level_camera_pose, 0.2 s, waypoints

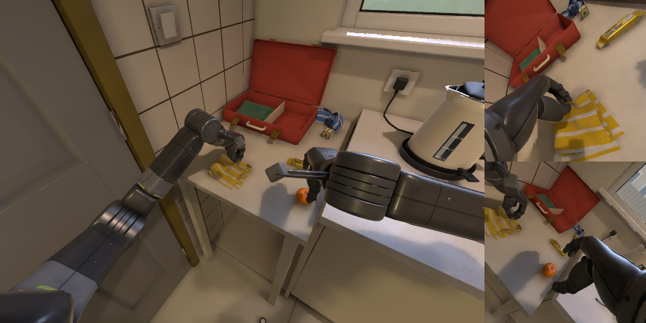R 152 354 309, 4 97 23, 17 -24 96, 70, tips 15 5 125, 23 89 126, 6 89 125, -10 40 66, -21 39 60. L -32 467 514, 2 100 2, -56 2 -83, 0, tips 16 -43 122, 23 -56 125, 7 -55 124, -10 -43 56, -22 -42 51. Base. Head 13 38. Camera 1337, -1 68 73, 100 2 0
R538589327504597523517476596070t500500500i500500500m500500500r500500500l500500500 L492617379502600502444502417000t500500500i500500500m500500500r500500500l500500500 B500500500 E500500

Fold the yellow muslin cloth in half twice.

Rr499500500 Lt501490496i499506497m499506497l501501501 E500501
